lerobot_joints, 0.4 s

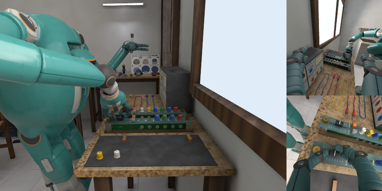R joints 40 78 -56 129 -88 41 -151, 318 -152 66, 7 64 -76, 94 21 26, 21, tips 0 -22 146, 12 9 145, -12 23 147. L joints 19 38 37 111 -60 91 -128, 368 293 339, 29 -96 -7, -96 -29 4, 126, tips 0 75 145, 12 -74 147, -12 -74 147. Torso joints 486. Base. Camera 425 -809 314, -1 97 -25, 100 1 -2
{"right_j1.pos": 40.0, "right_j2.pos": 78.5, "right_j3.pos": -55.7, "right_j4.pos": 128.5, "right_j5.pos": -88.0, "right_j6.pos": 40.7, "right_j7.pos": -150.9, "right_grip.pos": 17, "right_thumb_x.pos": 0.0, "right_thumb_y.pos": -22.4, "right_thumb_z.pos": 145.5, "right_index_x.pos": 11.5, "right_index_y.pos": 8.5, "right_index_z.pos": 145.4, "right_middle_x.pos": -11.5, "right_middle_y.pos": 22.8, "right_middle_z.pos": 146.9, "left_j1.pos": 19.1, "left_j2.pos": 38.2, "left_j3.pos": 37.0, "left_j4.pos": 110.9, "left_j5.pos": -59.8, "left_j6.pos": 91.4, "left_j7.pos": -128.0, "left_grip.pos": 100, "left_thumb_x.pos": 0.0, "left_thumb_y.pos": 75.2, "left_thumb_z.pos": 145.4, "left_index_x.pos": 11.5, "left_index_y.pos": -74.1, "left_index_z.pos": 146.5, "left_middle_x.pos": -11.5, "left_middle_y.pos": -74.1, "left_middle_z.pos": 146.5, "t1.pos": 485.6, "forward.pos": 0.0, "left.pos": 0.0, "turn_left.pos": 0.0}

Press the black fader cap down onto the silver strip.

{"right_j1.pos": 40.4, "right_j2.pos": 79.1, "right_j3.pos": -55.2, "right_j4.pos": 129.1, "right_j5.pos": -87.3, "right_j6.pos": 41.1, "right_j7.pos": -150.5, "right_grip.pos": 21, "right_thumb_x.pos": 0.0, "right_thumb_y.pos": -22.4, "right_thumb_z.pos": 145.5, "right_index_x.pos": 11.5, "right_index_y.pos": 20.0, "right_index_z.pos": 146.4, "right_middle_x.pos": -11.5, "right_middle_y.pos": 21.7, "right_middle_z.pos": 146.4, "left_j1.pos": 19.0, "left_j2.pos": 38.2, "left_j3.pos": 37.0, "left_j4.pos": 110.9, "left_j5.pos": -59.8, "left_j6.pos": 91.4, "left_j7.pos": -128.0, "left_grip.pos": 100, "left_thumb_x.pos": 0.0, "left_thumb_y.pos": 75.2, "left_thumb_z.pos": 145.4, "left_index_x.pos": 11.5, "left_index_y.pos": -74.1, "left_index_z.pos": 146.5, "left_middle_x.pos": -11.5, "left_middle_y.pos": -74.1, "left_middle_z.pos": 146.5, "t1.pos": 485.7, "forward.pos": 0.0, "left.pos": 0.0, "turn_left.pos": 0.0}
